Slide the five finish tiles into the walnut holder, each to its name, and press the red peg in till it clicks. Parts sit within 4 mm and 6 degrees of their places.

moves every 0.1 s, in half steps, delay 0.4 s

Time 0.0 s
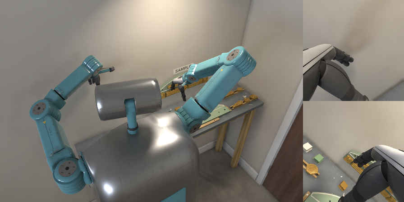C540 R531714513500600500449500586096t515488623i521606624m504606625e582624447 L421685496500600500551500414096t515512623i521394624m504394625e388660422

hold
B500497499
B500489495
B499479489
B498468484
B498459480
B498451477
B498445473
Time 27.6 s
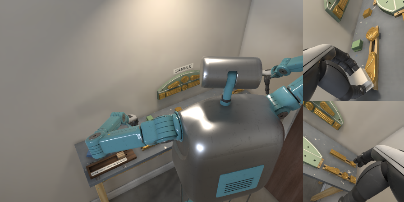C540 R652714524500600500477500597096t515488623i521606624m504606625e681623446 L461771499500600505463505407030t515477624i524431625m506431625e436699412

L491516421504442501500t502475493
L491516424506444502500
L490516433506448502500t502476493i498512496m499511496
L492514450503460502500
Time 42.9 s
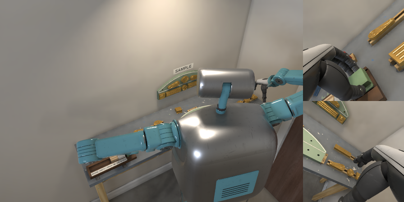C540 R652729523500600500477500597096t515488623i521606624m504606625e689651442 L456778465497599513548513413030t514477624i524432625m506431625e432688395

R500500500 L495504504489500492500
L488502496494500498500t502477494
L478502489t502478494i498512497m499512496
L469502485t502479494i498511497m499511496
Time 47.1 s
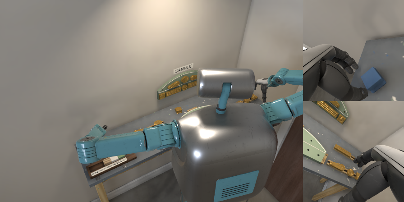C540 R652729524500600500477500597096t515488623i521606624m504606625e690651442 L397774462500600500598500482046t515483625i524422626m506422625e432687396

L503526517
L502522511
L502518507
hold
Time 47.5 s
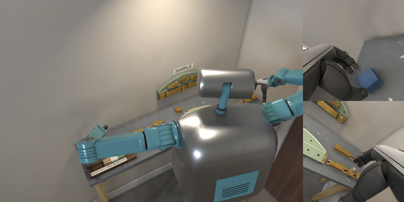C540 R652729524500600500477500597096t515488623i521606624m504606625e690651442 L398777464500600500598500482046t515483625i524422626m506422625e431690398

L500504500
hold
hold
Lt500497500i500504500m500502500
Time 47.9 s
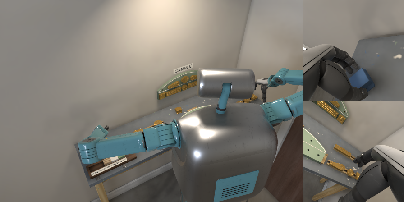C540 R652729524500600500477500597096t515488623i521606624m504606625e690651442 L398781467500600500599500483046t515483625i524422626m506422625e431694401

Lt500492500i500509500m500508500
Lt500499500i500502500m500502501
Lt500489498i499505499m500505499
Lt502474492i499513496m500512496
Lt504460485i498521494m500519493
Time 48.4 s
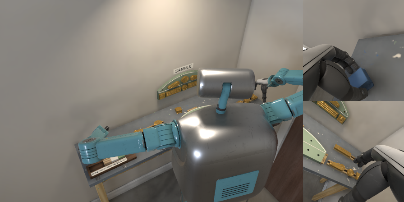C540 R652729524500600500477500597096t515488623i521606624m504606625e690651442 L398782467500600500599500483045t515483625i524423626m506423625e431694401

L500496500t504462484i498521494m499519493
L500482500t504462484i497521494m499519493
L502460501
L505432504500502500500t504465485i498520494m499518493
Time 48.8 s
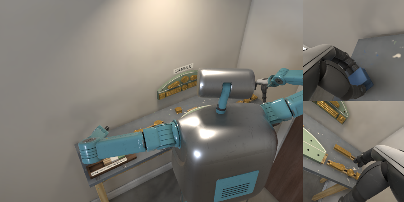C540 R652729524500600500477500597096t515488623i521606624m504606625e690651442 L398782467500600500599500483031t515475624i524429625m506428625e431694401

L512410511500506500500t504467487i498519495m499516494
L528398523500512503500t503470489i498517495m500515495
L547402537500522503500t503473491i498516496m500514496
L571430552500532503500t502475492i499515496m500512496
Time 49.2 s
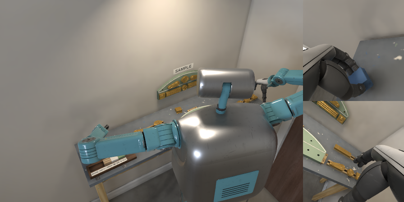C540 R652729524500600500477500597096t515488623i521606624m504606625e690651442 L398778467500600500599500483030t515474624i523430625m506429625e431692400

L591460562501540506500t502477493i499514497
L608484552502548507500t502479494i499512497m500511497
L617498526504552505500m500510497
L618510487504552505500
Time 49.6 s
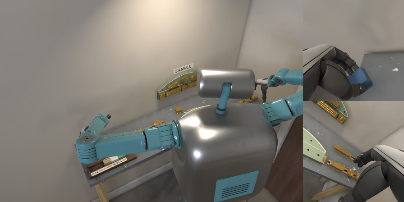C540 R652729524500600500477500597096t515488623i521606624m504606625e690651442 L404758472498600501596502474030t515474624i523429625m506429625e432684396

L612524458505550504500t502477493m499511496
L599548446505544504500t503475492i499513497
L586570447504538501500
L569580454503532500500t503474491i498514496m499512496
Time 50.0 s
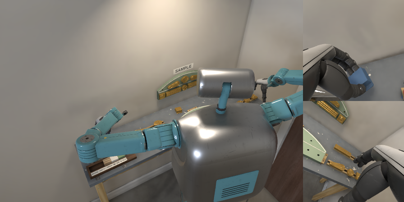C540 R652729524500600500477500597096t515488623i521606624m504606625e690651442 L426752482494600503582507443030t515475624i524430625m507429625e431686397

L556578461503526500500
L537562473502518501500
L522542484500510500500m500512496
L509520491t503474491
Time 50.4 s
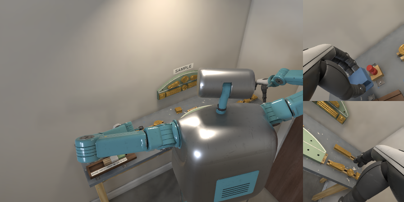C540 R652729523500600500477500597096t515488623i521606624m504606625e690651442 L447762472492599509559512420030t515475624i524430625m506429625e433681393

hold
L500500500
hold
hold
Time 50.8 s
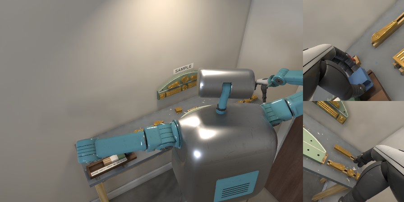C540 R652729524500600500477500597096t515488623i521606624m504606625e690651442 L456775466493599511547513413030t516475624i523430625m506429625e432686395

L500506500501500498500
L500512497
L499512494
L499508494
L502506494500500497500
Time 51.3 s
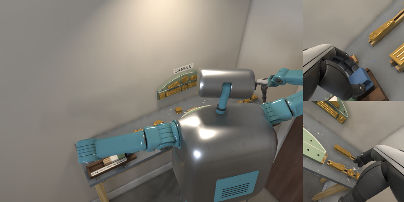C540 R652729524500600500477500597096t515488623i521606624m504606625e690651442 L457776465494599511547513413030t516475624i523430625m506429625e432687395

L502504494497500498500
L498504499489500495500
L496506505481500489500
L495506504484500491500
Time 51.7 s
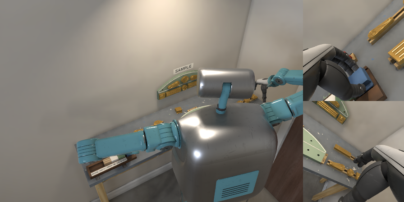C540 R652729524500600500477500597096t515488623i521606624m504606625e690651442 L456778465495599512547513413030t516475624i523430625m506429625e432688395

L493502500491500496500t502474491i499516496m499514495
L483500493
L472502487
L466502482
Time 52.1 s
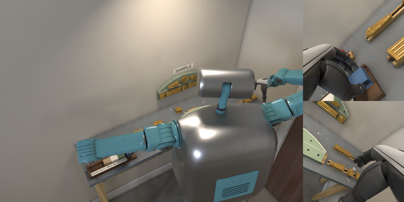C540 R652729524500600500477500597096t515488623i521606624m504606625e690651442 L456779464499600505548504412030t516474624i523429625m506429625e432687395

L464500481
L469500482
L472500484t501474491i498515496m500512496
L480500490e504490488
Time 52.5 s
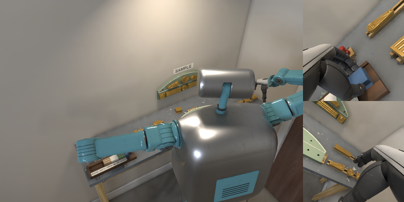C540 R652729524500600500477500597096t515488623i521606624m504606625e690651442 L453779463501600500548500412030t516474624i524429625m506429625e432685394

L489500495
L494500498
hold
hold
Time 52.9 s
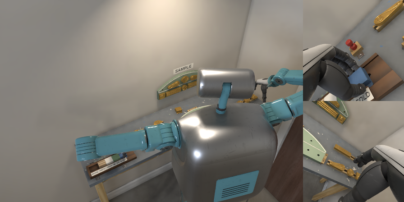C540 R652729524500600500477500597096t515488623i521606624m504606625e690651442 L446779460501600501548500412030t516474624i524430625m506429625e433680392

Lt501480494i499511497m500510497
Lt500493498i500504499m500503499
Lt500501500i500499500m500499500
Lt500501500i500498500
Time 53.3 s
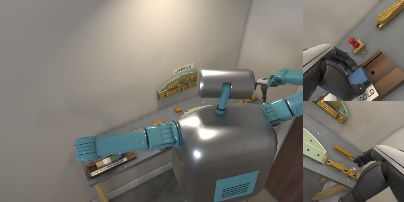C540 R652729524500600500477500597096t515488623i521606624m504606625e689651442 L445779459501600501548500412030t515474624i524430625m506429625e433679391

Lt500501500i500498500m500498500
Lt500501500i500498500m500498500
Lt500506500i500495500m500494500
Lt500507500
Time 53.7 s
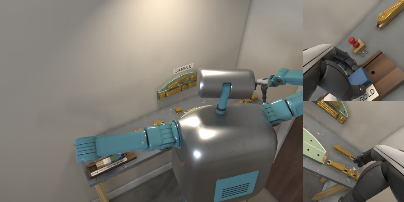C540 R652729524500600500477500597096t515488623i521606624m504606625e689651442 L445779459501600500548500412033t515477624i524429625m507428625e433679391

Lt500505500m500498500
hold
L500498500
L503484502
L510470510500502500500
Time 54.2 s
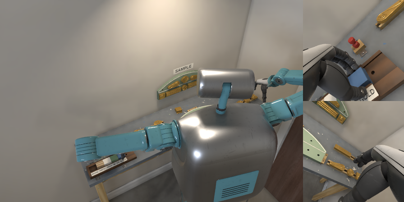C540 R652729524500600500477500597096t515488623i521606624m504606625e689651442 L445779459501600500548500412043t515481624i524424625m507423625e433679391

L530464534
L554468559502504501500
L569476578502504501500
L578482587503504502500
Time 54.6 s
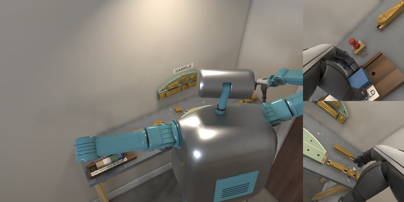C540 R652729524500600500477500597096t515488623i521606624m504606625e689651442 L445777459501600500548500412045t515483624i524423625m507423625e433678390

L583486590503506502500
L583488590502506501500
L582490592502506501500e520604599
L582492592503504502500e533594608
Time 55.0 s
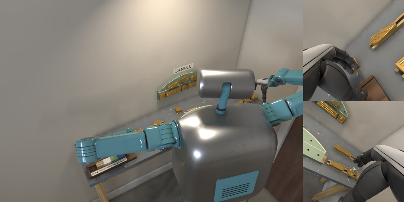C540 R652729524500600500477500597096t515488623i521606624m504606625e689651442 L457771472500600501545501411045t515483624i524423625m507423625e432685395

L584494591503504502500e545582612
L584498591503506502500e556570610
L582502592503506502500e564556606
L583504590503506502500e568544600
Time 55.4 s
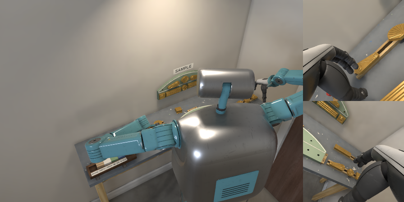C540 R652729524500600500478500597096t515488623i521606624m504606625e689651442 L475768492499600503542503409045t515483624i524423625m507423625e433708412

L583506590503506502500e574534596
L583510590503506502500e578526589
L583512590503504502500e581518582
L583512590504504501500e586508575
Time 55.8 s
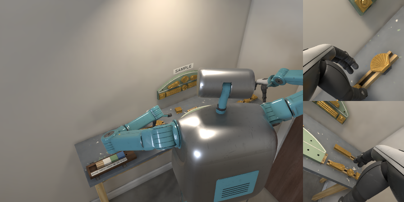C540 R652729524500600500478500597096t515488623i521606624m504606625e689651442 L492768511498600504538505408045t515483624i524423625m507423625e445723436

L583514590504506501500
L578514589504506501500
L573514583504506501500
L564514572504504501500
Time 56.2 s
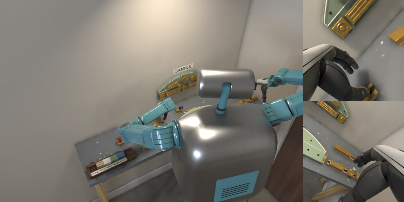C540 R652729524500600500477500597096t515488623i521606624m504606625e689651442 L510770530496600506535507406045t515483624i524423625m507423625e462729455

L547512551
L530508534503502500500
L513504517503502500500
L502502507
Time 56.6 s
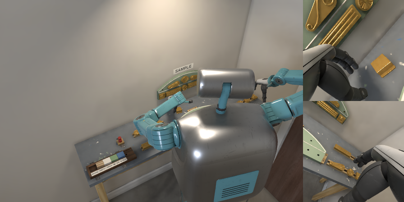C540 R652729524500600500478500597096t515488623i521606624m504606625e689651442 L527773548495600507531508405045t515483624i524423625m507423625e481729469

hold
hold
L508510503494500495500
L514520508488500493500
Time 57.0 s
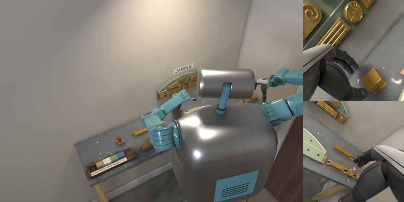C540 R652729524500600500477500597096t515488623i521606624m504606625e689651442 L533774555495600509530510405045t515483624i524423625m507423625e492727473

L517524510488500493500
L515526506491500496500
L512524504495500496500
L506520502
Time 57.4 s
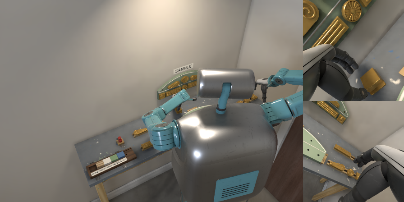C540 R652729524500600500477500597096t515488623i521606624m504606625e689651442 L534776555497600506530506405045t515483624i524423625m507423625e493727473

L502512501
L500504500
hold
hold
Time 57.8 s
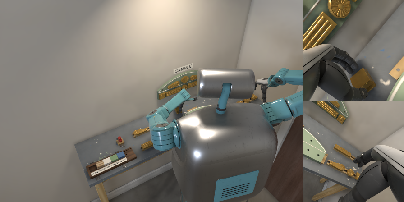C540 R652729524500600500477500597096t515488623i521606624m504606625e689651442 L537781556500600500530500405045t515483624i524423625m507423625e499726475

Lt500497500i499503500m500503500
Lt500495500i499508500m500508500
Li500510500m500510500
Lt500496500i500505500m500505500
Lt500500501i500504500m500504500
Lt501485498i499506499m500506498
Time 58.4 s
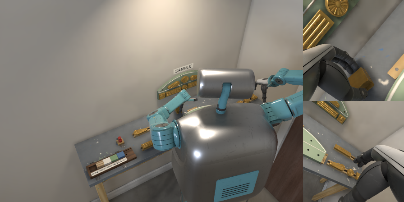C540 R652729524500600500477500597096t515488623i521606624m504606625e689651442 L537782556500600500530500405045t515483624i524423625m507424625e499727475

Lt503470491i498513496m499513495
Lt504460484i498518494m499517492
L500498500t503465487i498516495m499516493
L498482499t503467488i498518494m499518493e489490505
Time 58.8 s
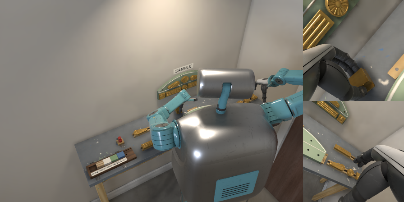C540 R652729524500600500477500597096t515488623i521606624m504606625e689651442 L537782556500600500530500405034t515480625i524431626m507431625e499727475

L492462494t502470490i498517495m499516494
L466452475502498501500t502474492i499515496m499514495
L438452452502496501500t502477493i499513497m500512496
L414464435502494501500t501480495i499511498m500511497
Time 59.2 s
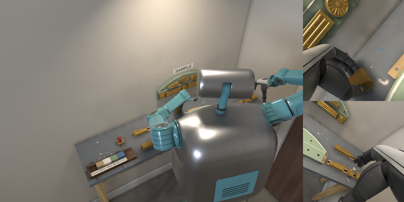C540 R652729524500600500477500597096t515488623i521606624m504606625e689651442 L537782556500600500530500405030t515476624i524432625m506432625e499727475

L402478424502494501500t501483496i499510498m500510497e387510445
L399486418502494501500t501484496i499509498m499509497e388506433
L398490416502494501500t501486497i499507498m499508497e397502424
L401490415503494502500m499507498e403496416
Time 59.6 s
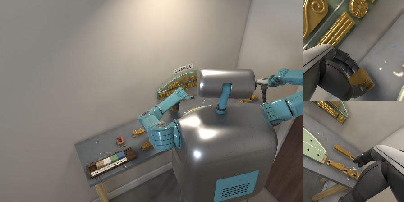C540 R652729524500600500477500597096t515488623i521606624m504606625e689651442 L528772550499600502532502405030t515477624i524432626m507432625e488726473

L403494412503494502500t501485497e410488410
L407498407502494501500t501482496i499508498m500508497e416482401
L410502402502494501500t501481496i499509498m500509497e421474395
L416506399502494501500t502481495
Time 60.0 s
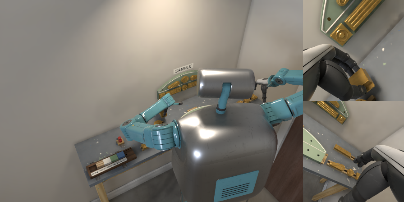C540 R652729524500600500477500597096t515488623i521606624m504606625e689651442 L509769535499600504535504407031t515478624i524432626m506432626e465728459

L420508397502494501500
L423510395502494501500
L426514391503494502500
L430518389503494502500i499510497
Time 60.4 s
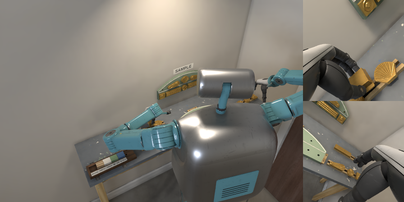C540 R652729524500600500477500597096t515488623i521606624m504606625e689651442 L487768513497600507539508408031t515478625i524432626m507432626e446724439

L434518390502494501500t501481495m499510496
L441518398502494501500t501480495
L451520407502496501500
L466516431t502478494i498510497m500510496
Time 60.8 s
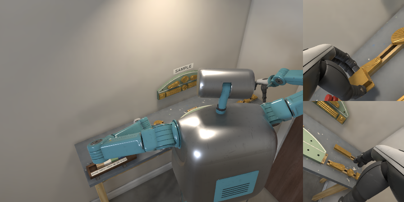C540 R652729524500600500477500597096t515488623i521606624m504606625e689651442 L470771490496599510543511411031t515478624i524432626m507432626e434712414

L479512455499498502500t502477494i498511497m500511496
L489506477
Lt502476493
hold
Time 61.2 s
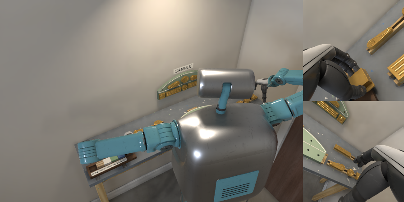C540 R652729524500600500477500597096t515488623i521606624m504606625e689651442 L458775470494599511546513412030t515478624i524432625m506432625e431691398

hold
L500508503499500502500
L500512503496500502500
L498512499496500502500
L498508496
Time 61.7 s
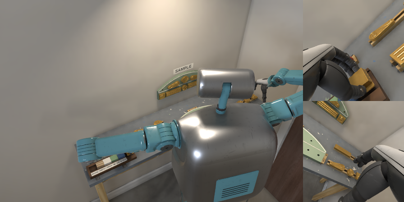C540 R652729524500600500477500597096t515488623i521606624m504606625e689651442 L456776465494599511547513412030t515478624i524432625m507432625e432686395

L500506493t502477494
L502504494497500498500
L498504499488500493500
L496506505480500490500t502478494
